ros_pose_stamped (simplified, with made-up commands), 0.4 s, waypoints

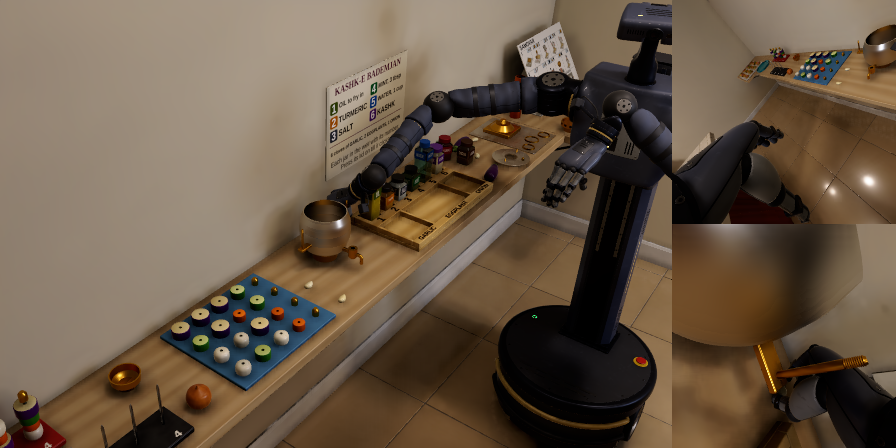R 533 -650 16, -25 -15 -96, 50 -86 0, 3, tips 16 33 124, 16 59 126, 6 44 68, -10 40 60, -21 40 54. L 545 16 367, 0 0 -100, -93 37 0, 96, tips 15 12 123, 21 -106 124, 4 -106 125, -13 -107 122, -28 -104 102. Base. Camera 2032 474 1192, -68 -51 -53, -61 79 1
right_pose: {position: {x: 0.5335, y: -0.6498, z: 0.0156}, orientation: {x: 0.955, y: 0.258, z: -0.140, w: 0.040}}
right_gripper: {position: 0.0035}
right_thumb: {thumb_x: 0.0159, thumb_y: 0.0331, thumb_z: 0.1241}
right_index: {index_x: 0.0156, index_y: 0.0592, index_z: 0.1258}
right_middle: {middle_x: 0.0063, middle_y: 0.0439, middle_z: 0.0683}
right_ring: {ring_x: -0.0098, ring_y: 0.0398, ring_z: 0.0604}
right_little: {little_x: -0.0208, little_y: 0.0397, little_z: 0.0540}
left_pose: {position: {x: 0.5452, y: 0.0155, z: 0.3672}, orientation: {x: 0.562, y: -0.827, z: -0.001, w: 0.000}}
left_gripper: {position: 0.0960}
left_thumb: {thumb_x: 0.0150, thumb_y: 0.0120, thumb_z: 0.1231}
left_index: {index_x: 0.0211, index_y: -0.1057, index_z: 0.1242}
left_middle: {middle_x: 0.0040, middle_y: -0.1062, middle_z: 0.1253}
left_ring: {ring_x: -0.0126, ring_y: -0.1069, ring_z: 0.1215}
left_little: {little_x: -0.0282, little_y: -0.1044, little_z: 0.1022}
base: {forward: 0.0000, left: 0.0000, turn_left: 0.000}

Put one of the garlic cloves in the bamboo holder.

right_pose: {position: {x: 0.5313, y: -0.6466, z: 0.0366}, orientation: {x: 0.955, y: 0.260, z: -0.143, w: 0.032}}
right_gripper: {position: 0.0000}
right_thumb: {thumb_x: 0.0149, thumb_y: 0.0419, thumb_z: 0.1212}
right_index: {index_x: 0.0175, index_y: 0.0472, index_z: 0.1219}
right_middle: {middle_x: 0.0064, middle_y: 0.0440, middle_z: 0.0634}
right_ring: {ring_x: -0.0098, ring_y: 0.0408, ring_z: 0.0574}
right_little: {little_x: -0.0212, little_y: 0.0408, little_z: 0.0517}
left_pose: {position: {x: 0.5454, y: 0.0150, z: 0.3670}, orientation: {x: 0.563, y: -0.827, z: -0.002, w: 0.000}}
base: {forward: -0.0003, left: 0.0000, turn_left: -0.001}
